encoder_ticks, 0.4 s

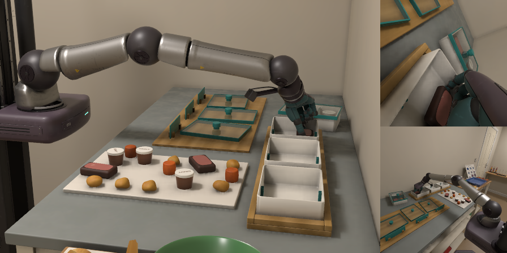R joints 9 76 30 26 12 64 -107, 805 87 882, 38 1 -93, -2 100 0, 46, tips 15 6 124, 15 90 126, 6 44 68, -10 41 61, -22 40 55. Torso joints 631. Base. Camera 793 -1303 1322, -21 93 -30, 98 22 0
2149,2907,2387,2349,2182,2773,827,46,15,6,124,15,90,126,6,44,68,-10,41,61,-22,40,55,631,0,0,2048

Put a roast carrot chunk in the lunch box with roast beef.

2149,2908,2387,2347,2181,2773,827,55,15,-2,124,15,94,126,6,44,72,-10,41,63,-22,39,57,631,0,0,2048
